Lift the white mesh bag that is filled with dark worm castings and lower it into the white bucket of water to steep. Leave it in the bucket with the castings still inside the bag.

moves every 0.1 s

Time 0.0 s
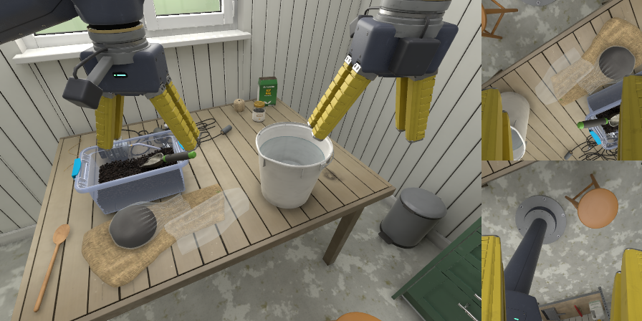C541 R546547327500600500600500497110e626512305 L462555332500600500400500503110e380522333

hold
L499504502500497500500
L496509506500493500500
L492518512500486500500
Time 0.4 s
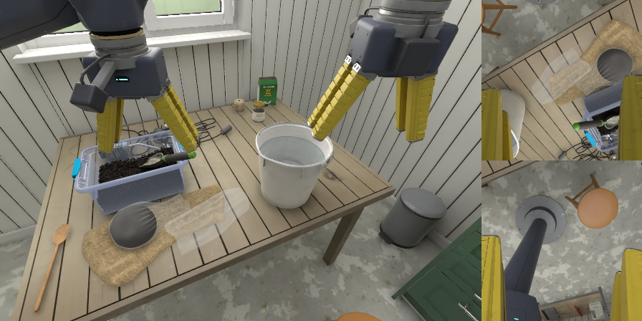C541 R546547327500600500600500497110e626512305 L461557333500600500400500498110e379524332

L489526518500478500500
L486533523500472500500
L484538526500469500500
L483541527500467500500
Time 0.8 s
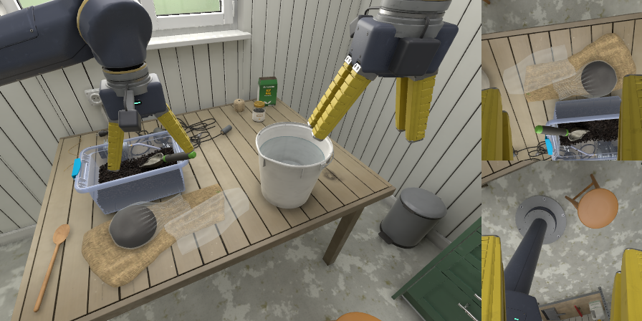C541 R546547327500600500600500497110e626512305 L455572343500600499411500455110e373534331

L483541528501466500500
L483541528501466500500
L483541527501467500500
L483541528501467500500e492532495
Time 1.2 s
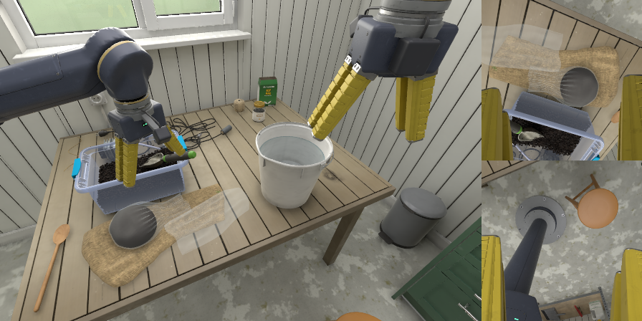C541 R546547327500600500600500497110e626512305 L447590355500600499443500418110e368546328

L483541528501466500500
L483540528501466500500
L483540528501466501500
L484541528501467501500
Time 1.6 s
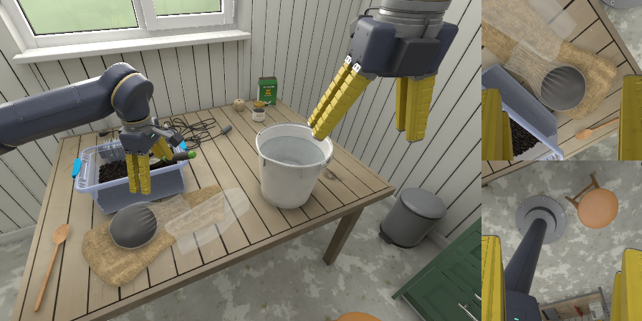C541 R546547327500600500600500497110e626512305 L440607367500600499489499401110e365559326

L484541528501466500500
L483542528501466500500
L483543528501467500500
L485546527501470500500
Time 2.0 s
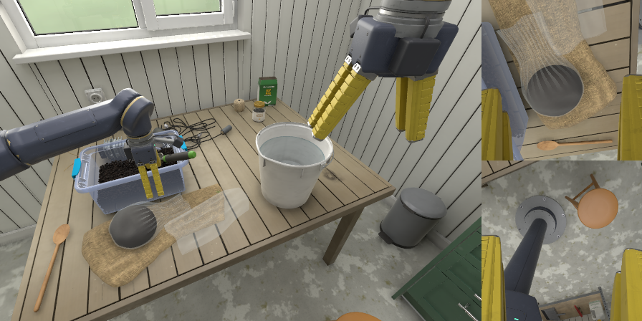C541 R546547327500600500600500497110e626512305 L433625378500600499537499407110e366570325

L486548525501474500500
L489551522501480500500e508533497
L491554517502486500500
L494552513502492500500
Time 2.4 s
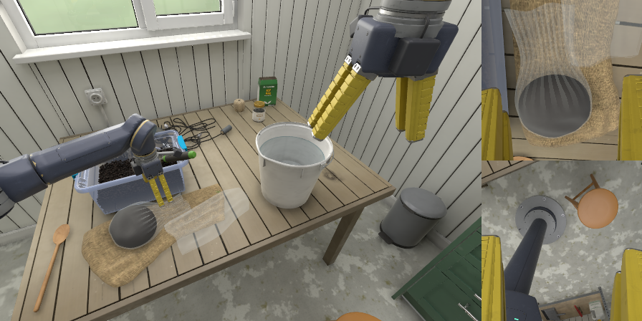C541 R546547327500600500600500497110e626512305 L428647387500600499561499420110e369583324

L496548510
L499539507
L500527504
L500515503
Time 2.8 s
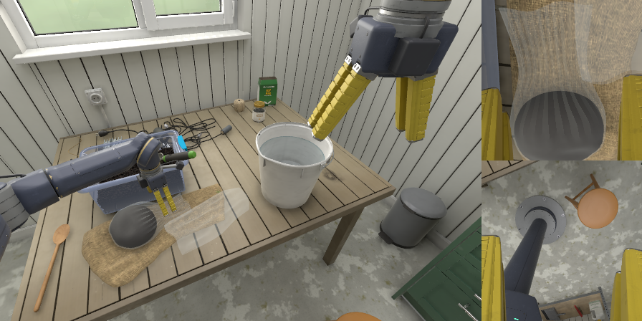C541 R546547327500600500600500497110e626512305 L427662389500600499562499421110e373591323

hold
hold
hold
L500501500
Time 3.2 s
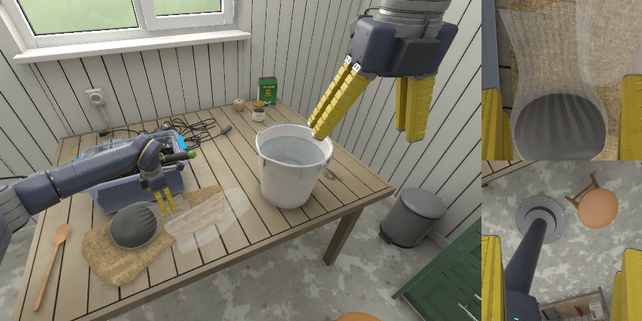C541 R546547327500600500600500497110e626512305 L427663390500600500562500421110e373592323

L499507502
L498515504
L497525506500500501500
L495531507
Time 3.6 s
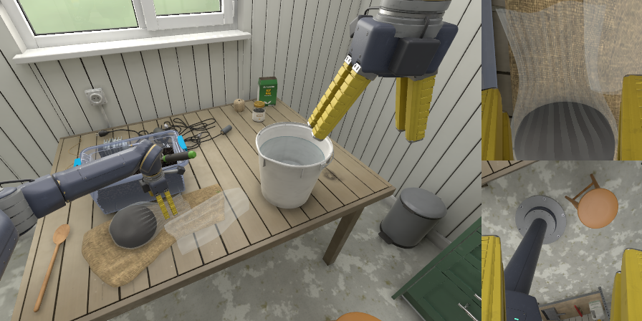C541 R546547327500600500600500497110e626512305 L426671391500600500561500421110e375595323

L494530504
L494526500500500500460
L495520498501500500460
L496515497501500500460
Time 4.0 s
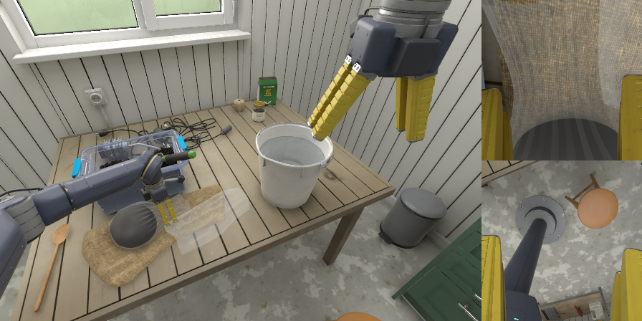C541 R546547327500600500600500497110e626512305 L424681391500600500562500421106e377600322

L497508498
L499503499500500500490
L500501500500500500490
L500500500500500500490
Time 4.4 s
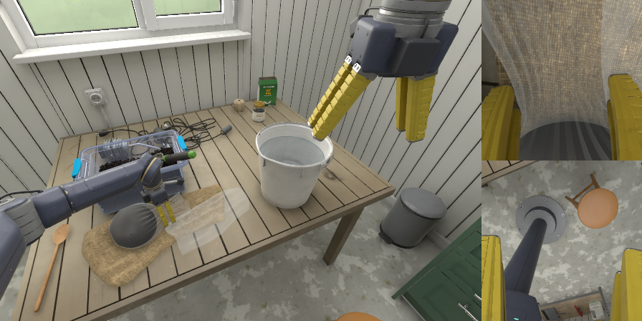C541 R546547327500600500600500497110e626512305 L423682391500600500562500421091e377601322

L500500500500500500490
L500500500500500500490
L500500500500500500490
L500500500500500500490
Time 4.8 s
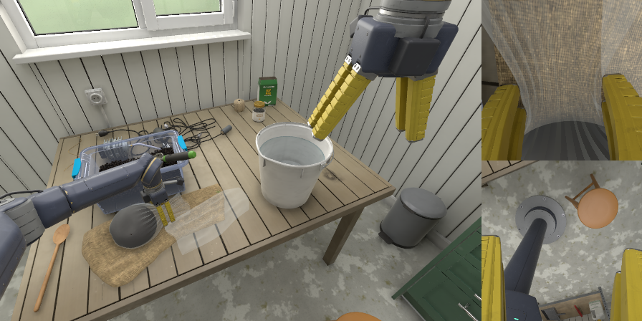C541 R546547327500600500600500497110e626512305 L423682391500600500562500421082e377601322

L500501500500500500490
L500501500500500500490
L500502500500500500490
L500502500500500500490
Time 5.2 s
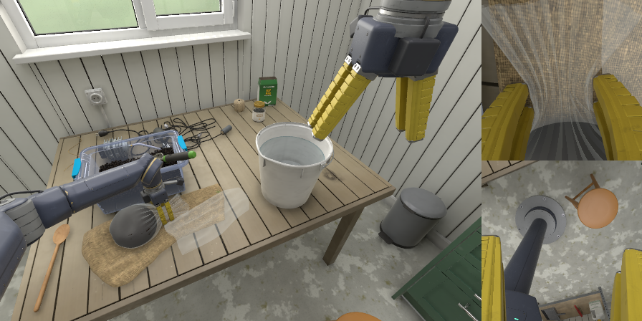C541 R546547327500600500600500497110e626512305 L423683391500600500562500421063e377601322

L500502500500500500490
L500502500500500500490
L500502500500500500490
L500501500500500500490
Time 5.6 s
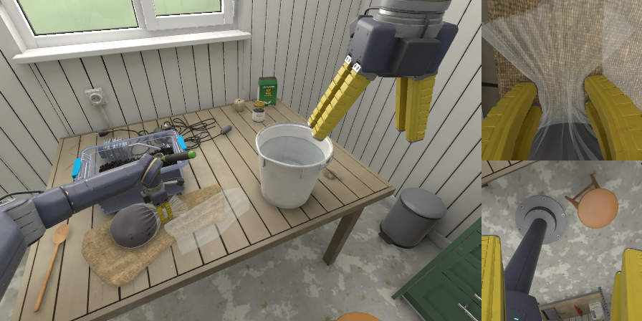C541 R546547327500600500600500497110e626512306 L423683391500600500562500421046e377601322

L500501500500500500490
L500501500500500500490
L500501500500500500490
L500501500500500500490
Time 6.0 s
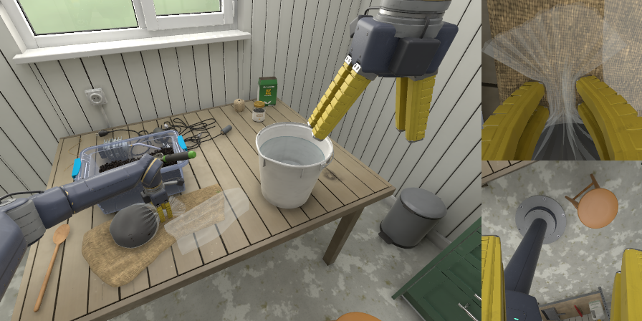C541 R546547327500600500600500497110e626512305 L423683391500600500562500421029e377601322

L500501500500500500490
L500500500500500500490
L500500500500500500490
L501500500500500500490
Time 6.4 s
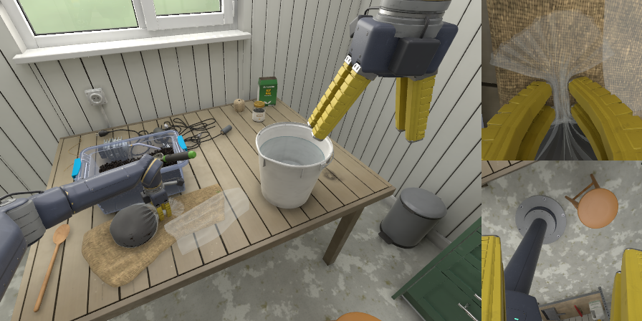C541 R546547327500600500600500497110e626512306 L423683391499600500562500421014e377601322

L501500500500501500492
L501500500500501500493
L500500501500500500494
L501500501500500500495
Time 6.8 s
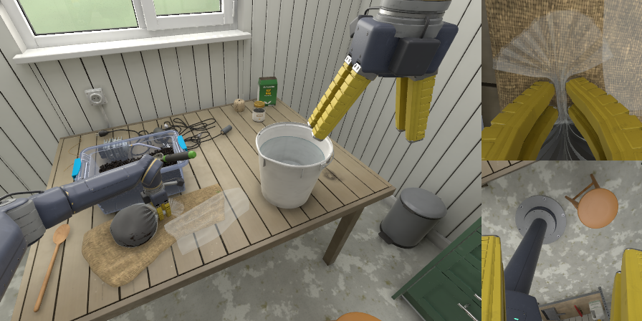C541 R546547327500600500600500497110e626512306 L423683391499600500561500421009e377601322

hold
hold
L501498500501500498500
L500495500503500496500e492503491
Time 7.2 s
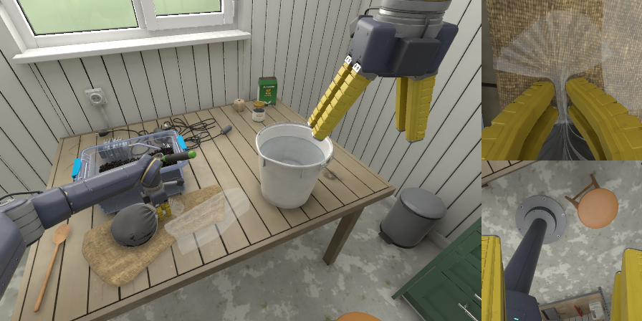C541 R546547327500600500600500497110e626512305 L423683391500600500561500421009e377601321

L499491500505500493500
L499486500507500491500
L497481498509499488500
L496478497510499486500
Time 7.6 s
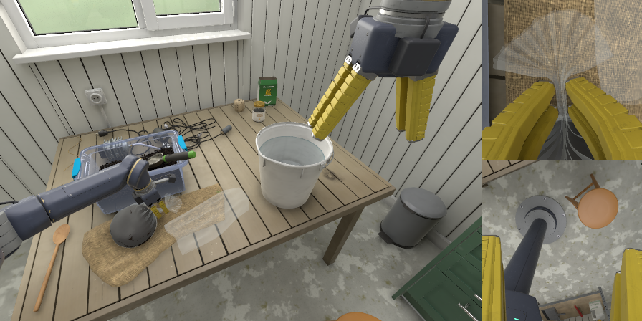C541 R546547327500600500600500497110e626512305 L422677390515598512562500421009e369602314

L494474496511500485500
L493471494511500485500
L490468491511500485500
L488465487512500485500
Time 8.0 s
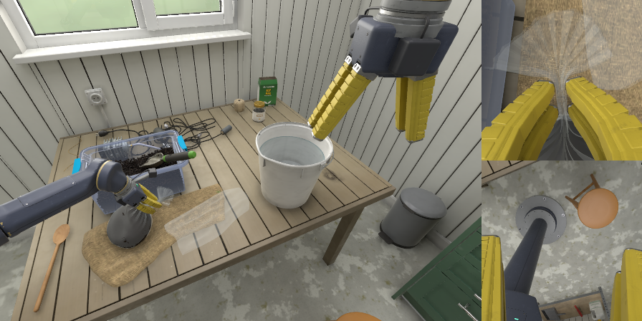C541 R546547327500600500600500497110e626512305 L419665387535589528562500421009e356599300

L485461482511500485500
L483459478510500486500
L484458479509500489500
L488460482506500491500
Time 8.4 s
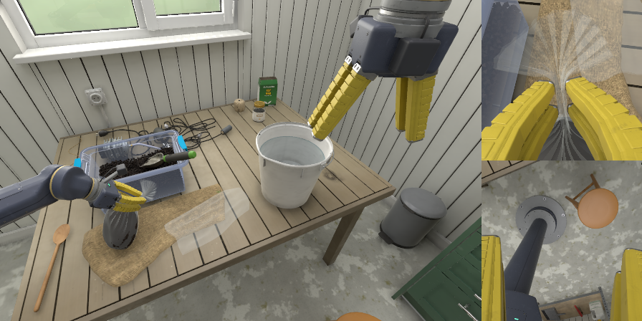C541 R546547327500600500600500497110e626512305 L412648379550577540562501421009e343587283

L492462487503501494500
L495465490502501497500
L498466493
L500465495
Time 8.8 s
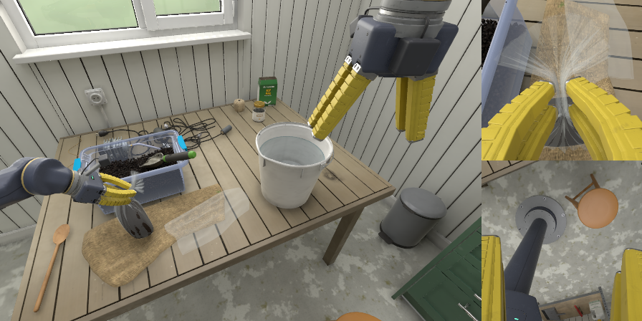C541 R546547327500600500600500497110e626512305 L411634375553574542561500421009e337575277

L502459497
L506455499
L511450503
L515449505
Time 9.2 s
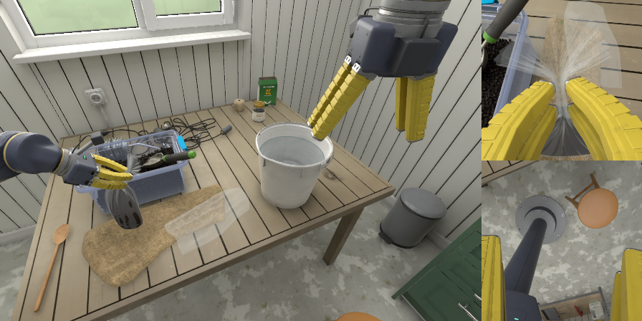C541 R546547327500600500600500497110e626512305 L414615375553574542561500421009e336568277

L515454505
L512462504
L508472503
L505481502
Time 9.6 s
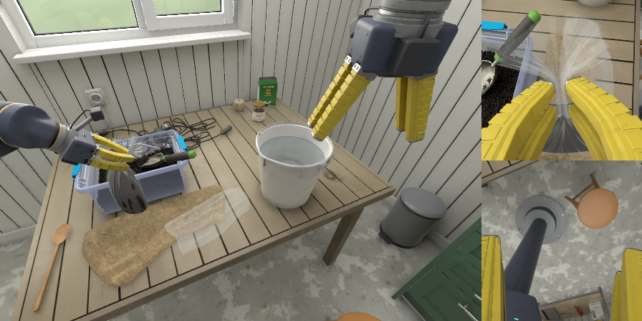C541 R546547327500600500600500497110e626512305 L419601377553574541561500421009e338569282

L502489501
hold
L500498499
hold
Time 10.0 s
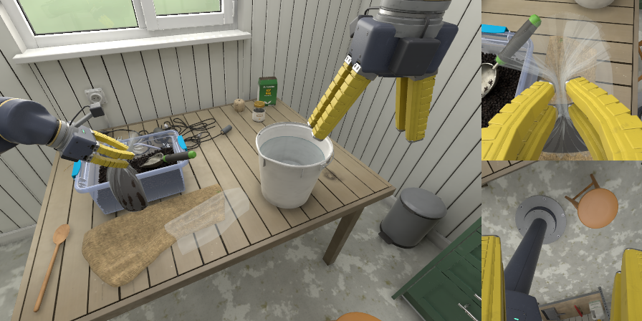C541 R546547327500600500600500497110e626512305 L420600377553574541561500421009e339570283

hold
hold
L502493501
L506486502
L511477504499500501500
